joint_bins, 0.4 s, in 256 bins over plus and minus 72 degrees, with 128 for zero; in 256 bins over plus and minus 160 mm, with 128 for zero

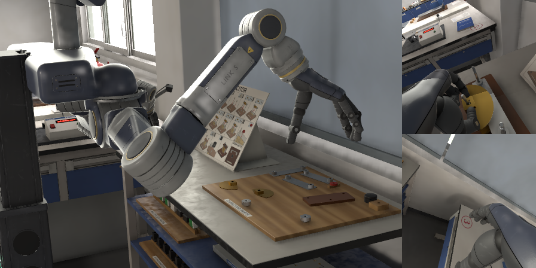R joints 90 91 -48 93 82 -96 14, 401 -490 359, 0 0 -100, 97 -26 0, 96, tips 15 -12 123, 21 106 124, 4 106 125, -13 107 122, -28 104 102. L joints 64 64 -36 40 10 -62 62, 486 759 93, 31 3 -95, 6 -100 -2, 9, tips 18 -30 107, 18 -62 108, 7 -45 63, -10 -43 56, -22 -42 51. Torso joints 617. Base. Camera -240 -1439 651, 37 90 -24, 92 -39 -5

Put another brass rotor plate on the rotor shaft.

128 128 128 128 128 128 128 255 128 128 128 128 128 128 128 128 128 128 128 128 128 128 128 127 125 128 124 126 134 129 0 128 128 128 128 128 128 128 128 128 128 128 128 128 128 128 128 128 128 128
